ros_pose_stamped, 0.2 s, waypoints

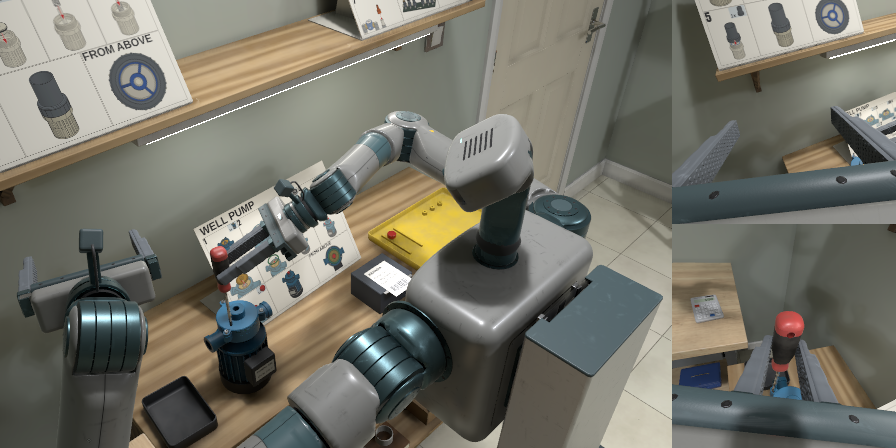R 486 231 1161, 34 80 -49, 92 -39 1, 33. L 411 480 1396, 92 -26 -28, -28 -96 -3, 128. Base. Camera -305 662 1939, 58 -54 -61, -68 -73 -1
right_pose: {position: {x: 0.4863, y: 0.2312, z: 1.1612}, orientation: {x: -0.718, y: -0.478, z: -0.422, w: 0.277}}
right_gripper: {position: 0.0326}
left_pose: {position: {x: 0.4113, y: 0.4800, z: 1.3959}, orientation: {x: 0.791, y: -0.123, z: 0.594, w: 0.073}}
left_gripper: {position: 0.1280}
base: {forward: 0.0000, left: 0.0000, turn_left: 0.000}

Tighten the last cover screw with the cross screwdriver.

right_pose: {position: {x: 0.4797, y: 0.2158, z: 1.1621}, orientation: {x: -0.667, y: -0.544, z: -0.397, w: 0.317}}
right_gripper: {position: 0.0004}
left_pose: {position: {x: 0.4113, y: 0.4796, z: 1.3960}, orientation: {x: 0.792, y: -0.123, z: 0.594, w: 0.073}}
base: {forward: 0.0001, left: 0.0001, turn_left: 0.000}
